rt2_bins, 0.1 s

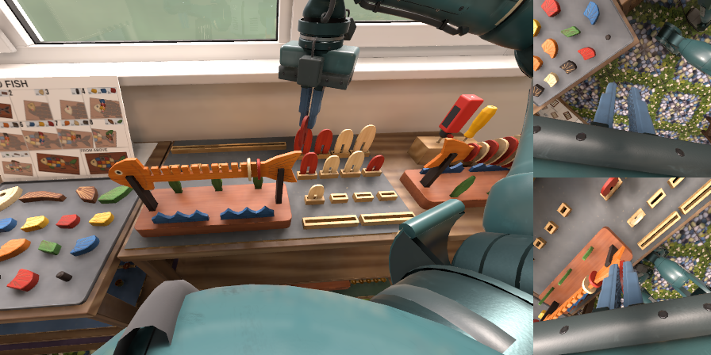R 384 -245 987, 0 0 -100, -77 -63 0, 5. L 343 310 990, 1 1 -100, -92 -39 -1, 17. Base. Head -24 45. Camera 104 -33 1173, 65 -29 -71, -41 -91 0

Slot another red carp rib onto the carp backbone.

0 132 139 127 129 128 139 243 128 128 128 128 128 128 216 128 128 128 128 128
